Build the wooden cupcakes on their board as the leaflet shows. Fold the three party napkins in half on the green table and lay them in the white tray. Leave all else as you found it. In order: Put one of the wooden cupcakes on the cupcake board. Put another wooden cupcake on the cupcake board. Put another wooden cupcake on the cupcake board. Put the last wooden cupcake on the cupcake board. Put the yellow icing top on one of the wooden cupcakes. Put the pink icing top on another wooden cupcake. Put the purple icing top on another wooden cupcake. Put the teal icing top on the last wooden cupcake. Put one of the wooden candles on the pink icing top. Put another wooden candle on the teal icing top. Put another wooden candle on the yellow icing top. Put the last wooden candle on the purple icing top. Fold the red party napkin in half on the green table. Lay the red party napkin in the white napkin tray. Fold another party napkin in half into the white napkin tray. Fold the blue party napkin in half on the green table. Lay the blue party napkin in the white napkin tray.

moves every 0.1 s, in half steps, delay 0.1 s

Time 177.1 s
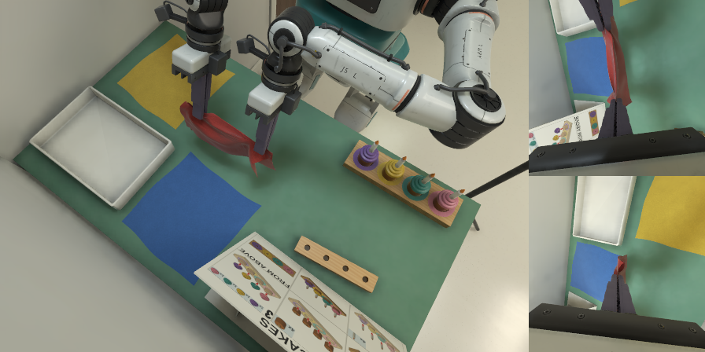C568 R467664352481593470549536579003e444610438 L502664330481593470550536579002e583613320

R498500497
hold
L500500500
hold
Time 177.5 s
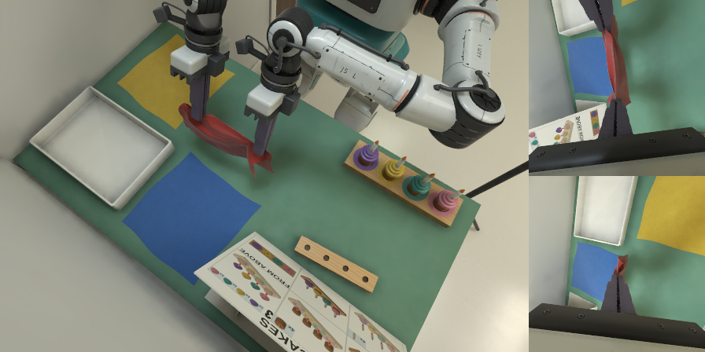C568 R467664351481593469549536579003e445610437 L502664329481593469549536579002e582613320

hold
hold
hold
hold
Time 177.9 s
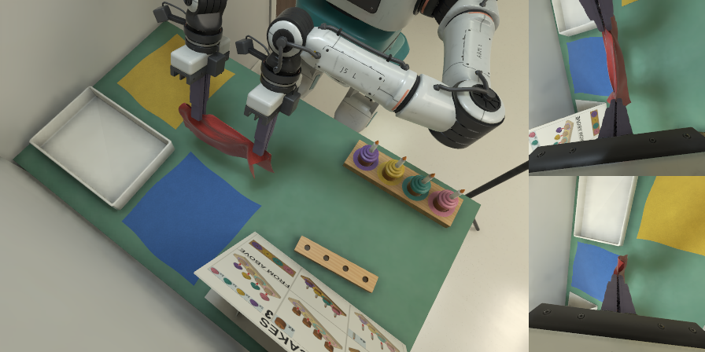C568 R467664351481593469549536579003e445610437 L502664329481593469549537579002e582613320

hold
hold
B500500499
B501500490
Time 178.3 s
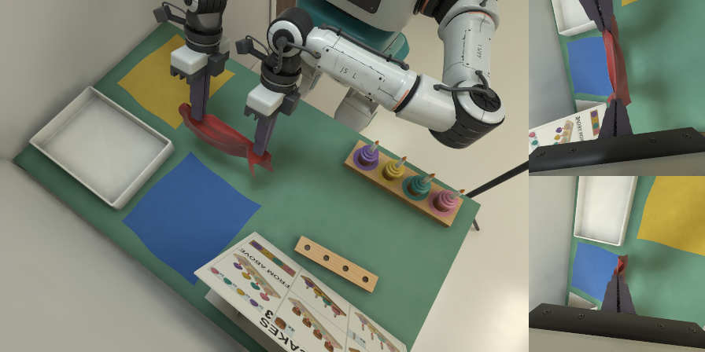C568 R467664351481593469549536579003e445610437 L502664329481593469549537579002e582613320

B504500473
R497500502 L498500501 B507500456
L497502502 B508500445
B508499441
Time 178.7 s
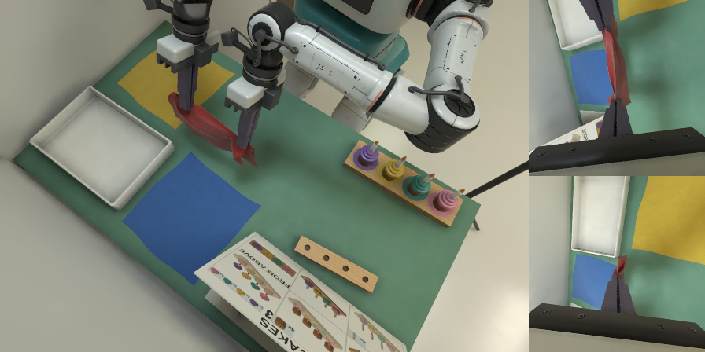C568 R457664360478593471557536574003e444610445 L490664334478593471557537574002e572613318

L500500500 B508499446
B506500458
B504500476
L503498498
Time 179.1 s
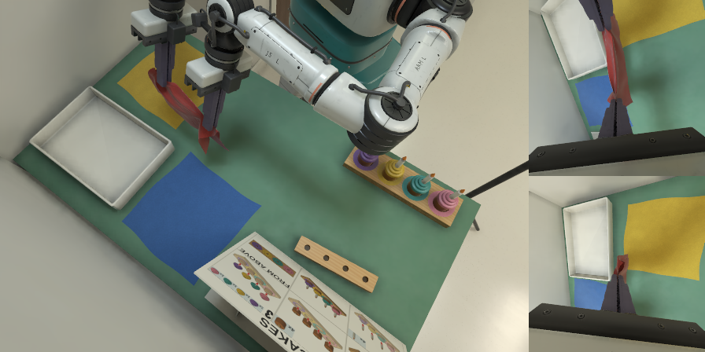C568 R444664375474593475567536565003e443610463 L472664345474593474567536565002e550613317

R503500498 L503498498
hold
R500500500
hold
